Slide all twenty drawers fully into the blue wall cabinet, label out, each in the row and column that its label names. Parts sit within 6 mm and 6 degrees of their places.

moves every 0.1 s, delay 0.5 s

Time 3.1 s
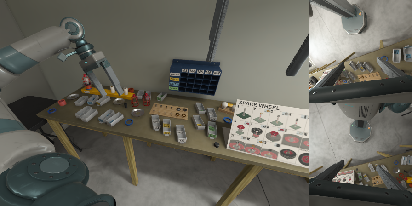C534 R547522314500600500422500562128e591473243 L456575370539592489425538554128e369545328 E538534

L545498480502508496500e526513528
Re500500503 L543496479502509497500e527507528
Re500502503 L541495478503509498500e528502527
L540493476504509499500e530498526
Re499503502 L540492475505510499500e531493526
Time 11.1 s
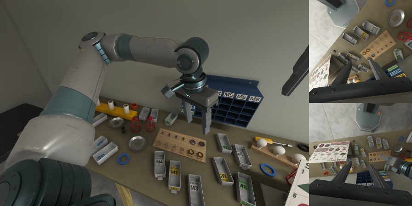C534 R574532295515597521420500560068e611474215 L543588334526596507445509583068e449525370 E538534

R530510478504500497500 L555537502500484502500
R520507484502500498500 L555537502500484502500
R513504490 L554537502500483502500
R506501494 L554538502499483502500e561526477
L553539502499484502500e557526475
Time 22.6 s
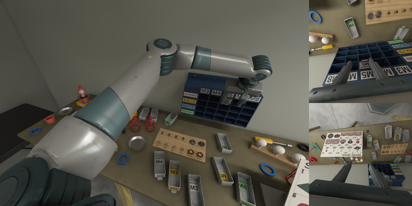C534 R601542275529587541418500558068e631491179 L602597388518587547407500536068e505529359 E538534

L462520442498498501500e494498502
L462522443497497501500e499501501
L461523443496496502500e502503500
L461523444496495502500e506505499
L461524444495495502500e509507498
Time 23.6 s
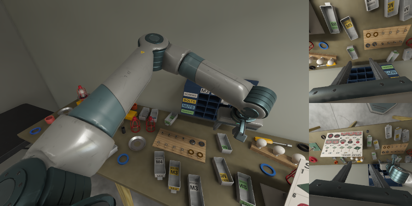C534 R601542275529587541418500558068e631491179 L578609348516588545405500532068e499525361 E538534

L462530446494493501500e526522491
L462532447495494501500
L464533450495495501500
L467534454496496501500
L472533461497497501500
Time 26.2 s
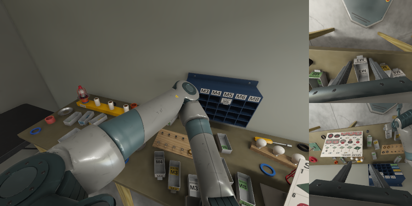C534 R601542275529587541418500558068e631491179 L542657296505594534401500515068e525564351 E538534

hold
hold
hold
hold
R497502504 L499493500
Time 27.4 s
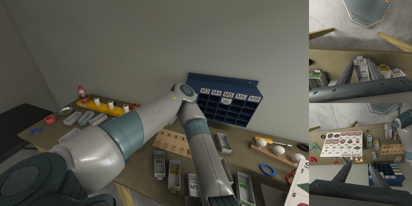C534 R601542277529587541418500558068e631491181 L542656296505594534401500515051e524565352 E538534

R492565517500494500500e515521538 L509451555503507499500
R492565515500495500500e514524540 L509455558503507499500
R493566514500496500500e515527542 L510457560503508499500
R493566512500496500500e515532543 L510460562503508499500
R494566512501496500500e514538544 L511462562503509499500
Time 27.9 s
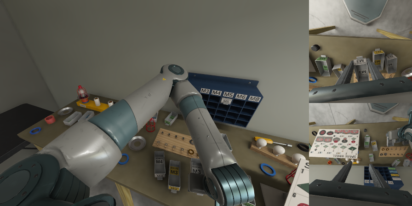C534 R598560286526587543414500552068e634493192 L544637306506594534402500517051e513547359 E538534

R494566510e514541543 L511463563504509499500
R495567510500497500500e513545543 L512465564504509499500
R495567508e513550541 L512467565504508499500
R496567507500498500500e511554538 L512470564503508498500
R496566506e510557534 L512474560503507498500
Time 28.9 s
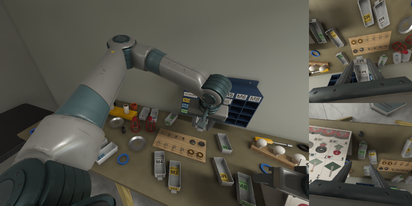C534 R594616297521587545409500542068e645521226 L554605357516591538408500540051e469527370 E538534

R499519499e502517504
hold
hold
hold
hold
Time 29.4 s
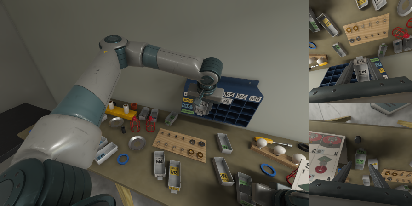C534 R593639299521587545409500542068e647542236 L558599374520590538411500545051e464527370 E538534

hold
hold
R501499499 L500499498
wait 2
L500498498
hold
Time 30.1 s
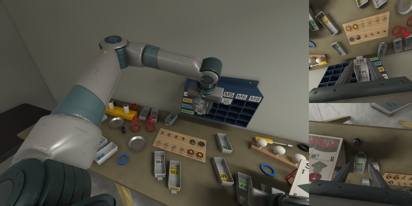C534 R593644299521587545409500542068e647546238 L559599376520590539411500545051e464528370 E538534

hold
R499508498500499500500e503517496 L500499500
R499517498e506532493 L500500502
R499527498 L500501504
R500530498 L500502505
R499526499 L499502506
R499520499 L499502506
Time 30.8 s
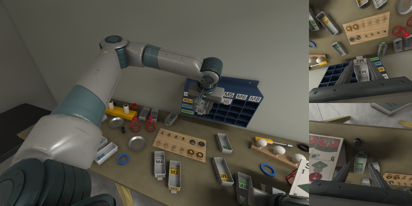C534 R593644299521587545409500542068e647547237 L559599375520590539411500545051e464527370 E538534

R499511499 L500500507500499501500
R499506499500500500472 L503497507498498501500
L509493510495495503500
L513490514493493503500
R500500499 L517491523493493503500
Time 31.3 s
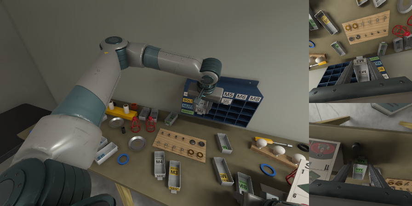C534 R593655299521587545409500541068e648560236 L559600377520590539411500545051e464529371 E538534

L518493531495495502500
L517496537
L516497538e519505498
L512498530
L508498521
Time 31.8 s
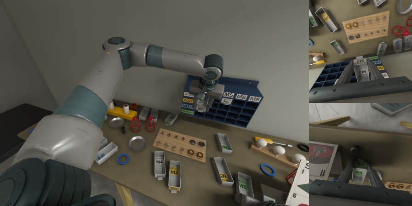C534 R593657299521587545409500541051e648562237 L562598382515593534408500540051e469528370 E538534

L504499510
L501499504
hold
hold
hold
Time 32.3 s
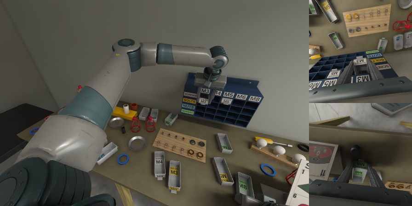C534 R593657299521587545409500541051e648562236 L569597395512594531407500537051e475530370 E538534

L499499499500500500510
L499499499500500500509
hold
hold
R499499499 L499499498
R499495499 L497499492
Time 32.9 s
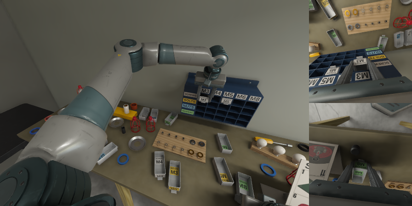C534 R593657299521587545409500541051e648562236 L570597398513594532407500537051e476530369 E538534

R498488500 L494498486501500500500
R496474503 L493497481
R494462507e497469505 L494497479500500500500
R490450515501500500500e492458511 L502497481
R486445524e488451517 L509498487
R486445536501498500500 L514498498502499499500
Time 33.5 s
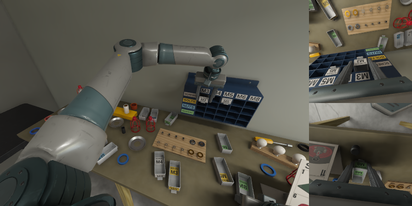C534 R593657299521587545409500541051e648561236 L569597397512594532407500537060e476530369 E538534

R488450545501497499500 L513499510505499498500
R495459554502496499500 L511500518510500496500
R502467559504495499500 L509500520514500495500
R513478562505495499500e492488509 L507500517513500495500
R524487561505494499500 L505499511508500497460
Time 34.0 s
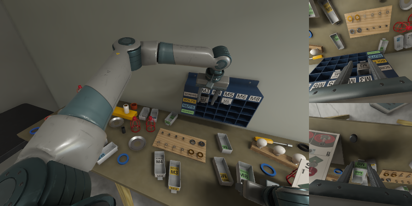C534 R589637306520586546409500541051e645544241 L570596391512594532407500537060e477529369 E538534

R535497557505494498500 L501499502504500498460
R543504552504494498500 L495499492501500499460e497498500
R548510544504495498500 L484501482501500499487e488496501
R548512536504496499500 L470503475500499500500
R543511526503497499500 L453507478500493500500
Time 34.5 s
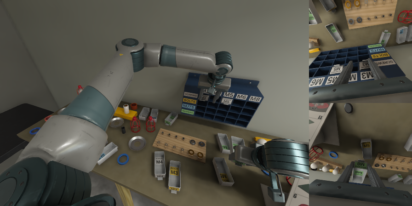C534 R590625327519585550406500535051e640535246 L574597397517588545407499536060e478530369 E538534

R536511519503498499500 L441512486499485501500
R526508514 L430517500498475501500e467504505
R516506510501499499500 L425520510497468501500
R508502506 L422521519497464500500
L423522524498462500500
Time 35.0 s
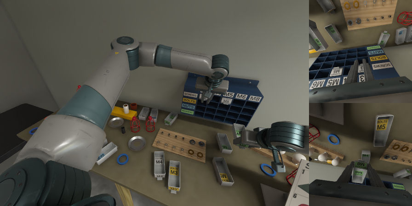C534 R607627348516582555404500528051e641538246 L569597392518586547407500536018e473528369 E538534

L424523527498461500500e470516504
L426524529498460500500e473516503
L428525530498460500500e473515502
L430526531498460500500
L432527532498460500500
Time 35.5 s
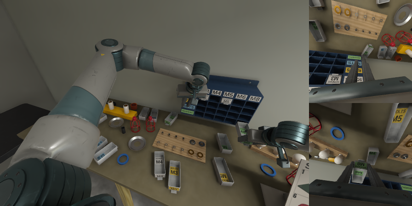C534 R616630353515581557403500526051e642542245 L537606396497588548400501493018e455532372 E538534

L433528532498460499500
L435530532499460499500e482521501
L438532532500461499500
L444535529500464499500
L451538526500469499500
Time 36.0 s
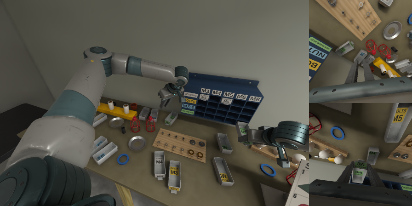C534 R616630353516581557403500526051e642542245 L510616407475589538417500444018e445537372 E538534

L464538519500477499500
L475535513501486499500
L487527506501493500500
R500499498 L494518502
L498509500
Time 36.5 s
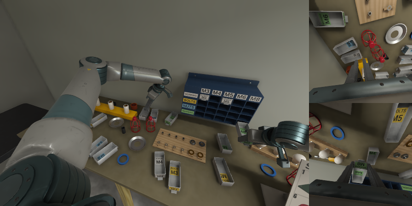C534 R616630353516581557403500526051e642542245 L484630421460590517460499408018e437546373 E538534

hold
hold
hold
hold
hold
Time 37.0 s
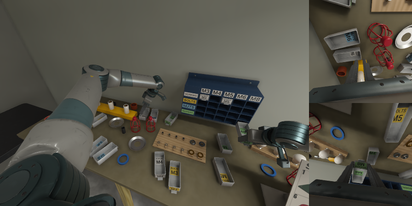C534 R617630353516581557403500526051e642542245 L476643425459591509476499403018e436554373 E538534

L501498498
R500499498 Le506498501
hold
R501499498
hold
L500498498
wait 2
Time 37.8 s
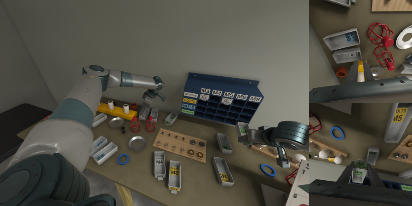C534 R616630353516581557403500526051e642542245 L476643425459591510476500403018e436555373 E538534

R501499499 L500506498
R502499500 L499515497500499499500
R503500502 L499525497
R504501503 L499528498
R505502504 L500525499
R505502504500501500500 L501519498
R504500505499502500500 L501511498
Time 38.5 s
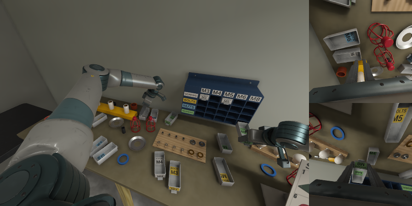C534 R617630353516581557403500526051e642542245 L476643425459591510476500403018e436554373 E538534

R503497507497503501500 L501505498501500500482
R501494512494505502500
R501491519492507502500
R504491528493507502500e476495534
R508493535495505502500e476502534
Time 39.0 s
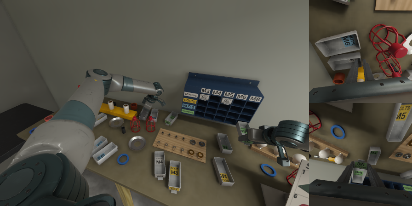C534 R618631355516581557404500526051e642543246 L476654425459591509477500403018e438559374 E538534

R512495538e478508531
R514497537
R512498530
R508499521
R504499510
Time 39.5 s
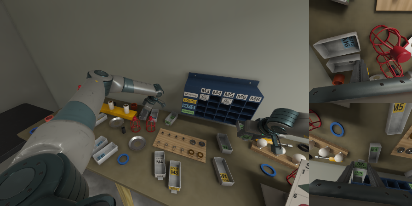C534 R619629362518586549406501533051e636540254 L476655425459591510477500403002e438560374 E538534

hold
hold
hold
R500499499500500500510
R500499499500500500509
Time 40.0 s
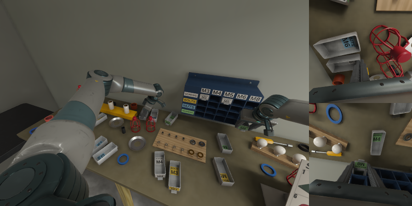C534 R624628376517587546406500535051e629543264 L476655425459591510477500403002e438560374 E538534

hold
hold
R500499497 L500498499
R498499491 L500493498
R495499484 L500484497e502492500
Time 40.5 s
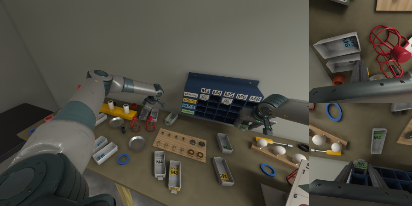C534 R624628377517587547406500535061e629544265 L476655425459591510477500403002e438560374 E538534

R492499479500501500500 L503467493e500482500
R490499479 L506451489500501500500
R486499487 L509437482500503500500
R485499496 L511430476500507500500
R489500508 L512426470500513501500
R497499516 L513426466499519501500e484467492
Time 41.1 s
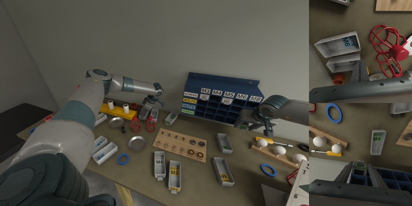C534 R623628373518587547406500535060e630542262 L476651424459591510477500403002e437557373 E538534

R504499521 L515429461499527501500e482466490
R507499521 L517432456499534501500
R507499517501501500500 L520438452499541501500
R505499511501500500508 L523445450499546501500
R501498500 L527456451499549501500
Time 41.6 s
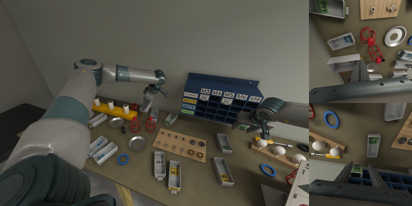C534 R619629373518587546407500536060e629542264 L481624415461591516464501407002e430545371 E538534

R494498489501500500500 L530467452500551500500e488488492
R484495475 L534479454500551500500e490491494
R473492462 L537488455499552500500e493493495
R459486451500498500500 L542498455499552501500
R448482446500494500500 L546507454499552500500
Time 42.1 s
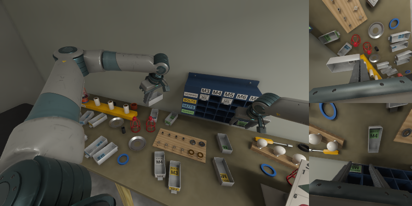C534 R621629380518587546407500536068e626545268 L488601399473591532424500435002e423536367 E538534

R441479445500485500500 L551519452500551500500
R437477446499476500500e512475474 L554528451500549500500
R434476447499466500500e512476472 L555538449499546500500
R432476447499460501500e512478472 L554544449499540500500e537514515
R430477448499454501500e511483474 L548547450499532499500e543516515
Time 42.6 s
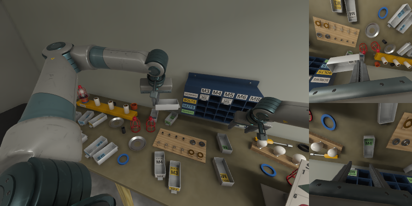C534 R611626368518586547406500535068e630539263 L503595381501591542400500504002e418532364 E538534

R429478449499451501500e509488479 L542547453499525499500
R431482452500452501500e506494486 L534543459499517499500
R435486456500457501500e502497494 L526536466499510500500
R445494463500469501500 L517526475500505500500
R457502471500481500500 L511517483
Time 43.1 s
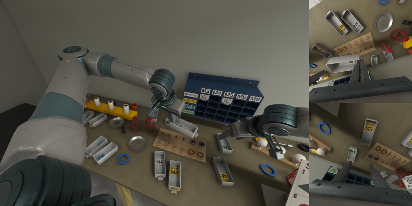C534 R585617346499586551400501496068e635528251 L524608362526591532423499564002e427536369 E538534

R472508481500491500500 L505509490
R484511490
R493508495
hold
hold
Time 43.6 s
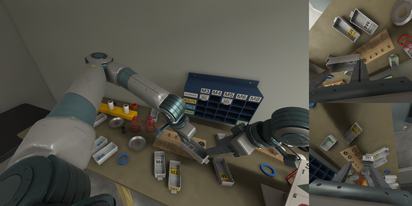C534 R557612327470586540420501440068e636523246 L537624347532591526437499578002e446543374 E538534

hold
hold
hold
hold
L500499499
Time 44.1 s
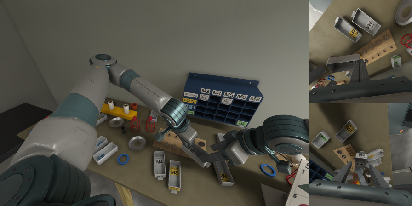C534 R553615325469587539422501437068e636525248 L537626346532591526437500578002e448544374 E538534

L500500500
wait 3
R500508499500499501500
R501517499
R501527498 L500499498
R501530498
R500527498e501519508
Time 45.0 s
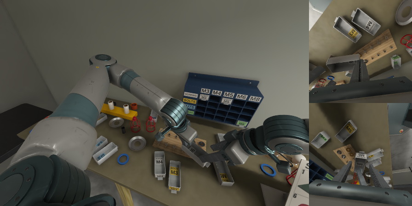C534 R553615325469587539422500437068e636525248 L537626346532591526437500578002e448544374 E538534

R499520498
R499511499500500500500
hold
R500502499
hold
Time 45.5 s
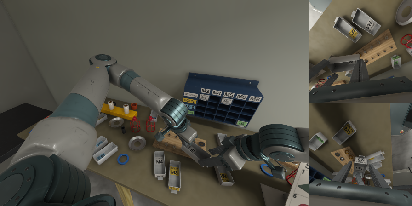C534 R554623325468586539423499437068e637531250 L537626346532591526437500578002e448544374 E538534

R500500498500500500472
hold
hold
hold
hold
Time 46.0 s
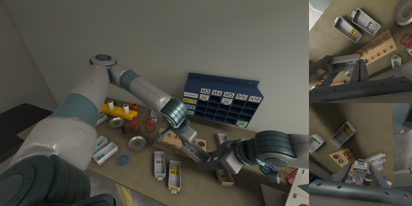C534 R554628325468586539423499437068e637535252 L537626346532591526437500578002e448544374 E538534

hold
R500499499 L500499499500500499516
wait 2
L499499499500500500500
L499498498
L499497498
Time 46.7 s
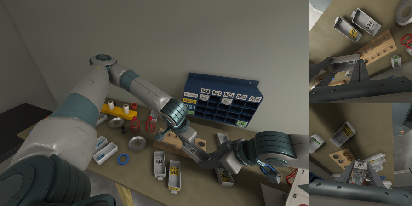C534 R554628325468586539423499437051e637535252 L537626346532591526437500578002e448544374 E538534

L498492496
L495484494
L492477492500500500510
L490471491
R502497499 L489473494500500500536
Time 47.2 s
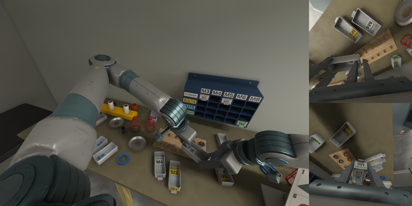C534 R554628325468586538423499437051e637535252 L537626346532591526437500578018e447544374 E538534

R506495501 L488479501
R515490505500503500500 L482487512
R526484509501507500500 L472492525e452502490
R538476514502515501500 L458496537500499500500
R549468518503524501500 L445498543501497500500
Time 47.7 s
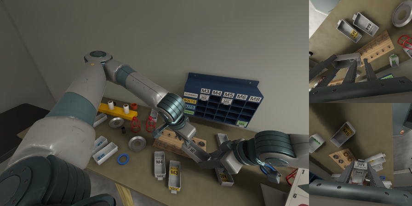C534 R554628325468586538423499437051e637535252 L535618344533591526437500578042e445541373 E538534

R556462522503532501500e507481476 L435501544501496500500
R560460526504538501500e502478482 L429504542501495500500
R560459531504541500500e497479492 L425506538501494499500
R559461536505542500500e491481503 L423507534502493499500
R554465539505540499500e487485513 L422509530502493499500
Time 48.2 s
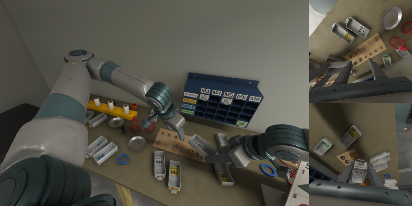C534 R563622329471586542417499445051e639532247 L524614352533591526437500578064e429539370 E538534

R549470540504535499500e484488520 L421510526502493500500
R540477538503526499500e484493522 L420510522501493500500
R531483534502517499500 L419510518501492500500
R522490527502509499500 L418511514501492500500
R514494519 L417512509502492500500e460536424
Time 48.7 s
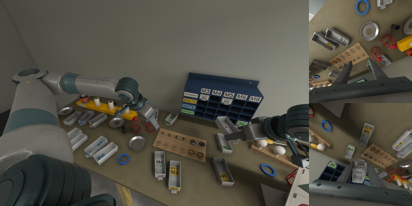C534 R588606341498583556400500496051e640524240 L494616369532590529431501573064e391552353 E538534

R508497511 L417512506502492499500e467534423
L417513502502492499500e473531423
L417514499502493499500e480525426
L417515495502492500500e485522428
L418516491502492500500e490518431
